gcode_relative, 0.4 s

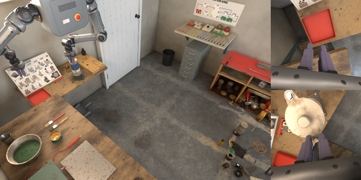R 180 -39 257, 0 0 -100, -79 -61 0, 18. L 249 400 317, 0 0 -100, -49 -87 0, 18. Base. Camera -1204 598 1266, 45 -53 -72, -76 -65 1

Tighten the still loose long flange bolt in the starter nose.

T1 G91 G1 X0.0 Y0.0 Z0.0 A0.0 B0.0 C0.0 S0.0
